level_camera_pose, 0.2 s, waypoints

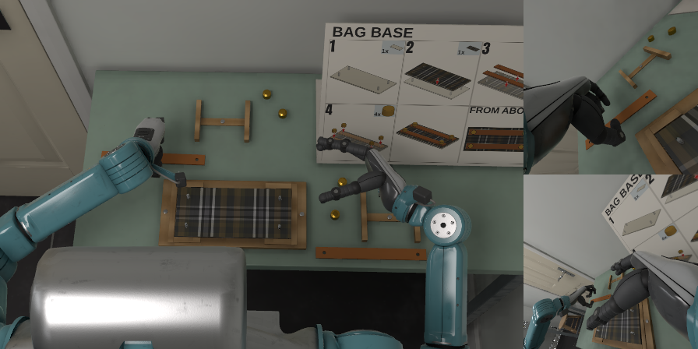R 101 1122 483, -100 5 2, 3 26 97, 96, tips 15 -12 123, 21 106 124, 4 106 125. L -206 1268 580, 2 100 4, -4 4 -100, 20, tips 17 -22 107, 17 -71 108, 7 -44 74. Base. Camera 1310, -1 92 39, 100 1 0
R525781371400505502503526597096t500500500i500500500m500500500 L448817395502600504496504400020t500500500i500500500m500500500 B500500500

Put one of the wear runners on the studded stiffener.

L446819397500600501496501400019t500501500i500501500m499500500
